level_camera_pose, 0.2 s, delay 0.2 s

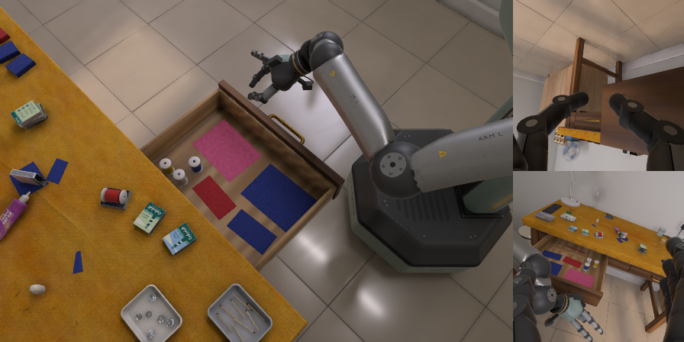R 137 418 746, -61 18 -77, -77 -37 52, 126, tips 0 -75 145, 23 74 147, 0 74 147, -23 74 147. L -24 806 630, -72 69 7, -9 1 -100, 20, tips 0 20 145, 23 -102 129, 0 -18 147, -23 -103 129. Camera 841, -2 90 43, 100 2 0
R534604437439518423423463552126t500500500i500500500m500500500r500500500 L494702408428569507491501400020t500500500i500500500m500500500r500500500

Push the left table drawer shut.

L493702407428569507491501400020i500501500r500500499
